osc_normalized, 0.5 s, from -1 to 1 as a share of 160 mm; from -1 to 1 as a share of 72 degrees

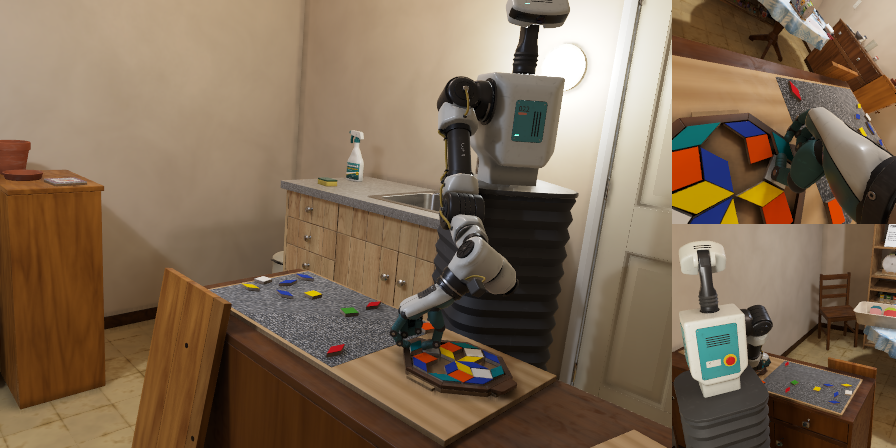R 494 -364 28, 0 0 -100, -13 -99 0, 10, tips 18 29 107, 18 64 108, 7 45 62, -10 43 56, -22 41 51. Base. Camera 1486 -641 496, -97 10 -21, 8 99 7

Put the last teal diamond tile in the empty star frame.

[-0.002, -0.003, 0.053, 0.000, 0.000, 0.000, 0.56, -0.007, -0.059, 0.003, -0.013, 0.075, 0.008, 0.000, -0.006, 0.038, 0.001, -0.020, 0.020, 0.002, -0.013, 0.015, 0.000, 0.000, 0.000]
